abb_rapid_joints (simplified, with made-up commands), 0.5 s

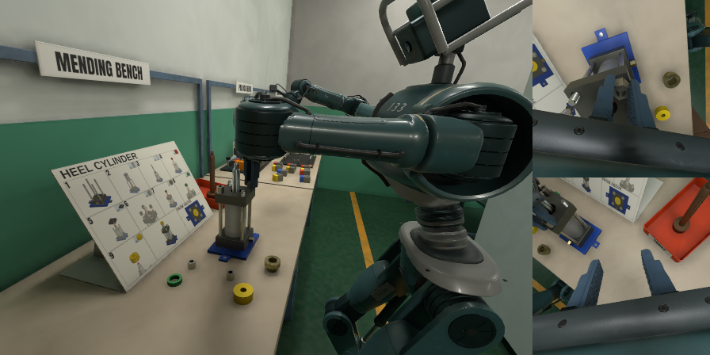R joints 104 74 -88 117 -78 63 -2, 467 -241 309, 45 45 -77, 71 -71 0, 49. L joints 91 13 -87 88 -89 93 -48, 456 -4 193, 0 -1 -100, -85 53 0, 17. Torso joints 401. Base. Camera 255 674 430, 22 -93 -30, -97 -24 5
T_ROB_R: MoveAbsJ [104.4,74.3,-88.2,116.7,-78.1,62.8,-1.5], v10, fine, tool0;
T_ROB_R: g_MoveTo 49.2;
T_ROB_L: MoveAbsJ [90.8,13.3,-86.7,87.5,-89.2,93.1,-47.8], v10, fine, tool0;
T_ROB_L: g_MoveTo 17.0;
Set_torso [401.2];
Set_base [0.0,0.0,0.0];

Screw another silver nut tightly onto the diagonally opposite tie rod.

T_ROB_R: MoveAbsJ [104.3,74.2,-88.2,116.5,-78.1,62.8,-1.7], v10, fine, tool0;
T_ROB_L: MoveAbsJ [90.6,12.9,-86.8,86.5,-89.5,93.9,-112.4], v10, fine, tool0;
T_ROB_L: g_MoveTo 0.0;
